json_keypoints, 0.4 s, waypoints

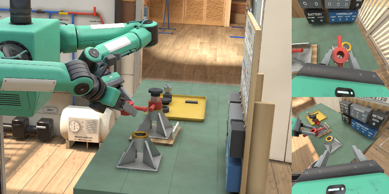R 446 -309 1134, 47 67 -58, 82 -57 0, 78. L 424 -22 1059, 69 -31 -66, -42 -91 -1, 51. Camera 615 -1631 1559, -7 96 -28, 100 9 3
{"right": {"points": [390.2, -389.7, 1203.4, 405.9, -281.3, 1134.0, 486.3, -337.4, 1133.8]}, "left": {"points": [341.8, 15.5, 1137.8, 409.2, -54.4, 1058.8, 439.0, 10.1, 1059.2]}}

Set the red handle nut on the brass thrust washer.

{"right": {"points": [390.2, -389.3, 1203.9, 405.8, -281.0, 1134.4, 486.3, -337.1, 1134.3]}, "left": {"points": [336.3, 3.3, 1105.8, 398.5, -68.6, 1026.9, 429.1, -18.5, 1027.2]}}
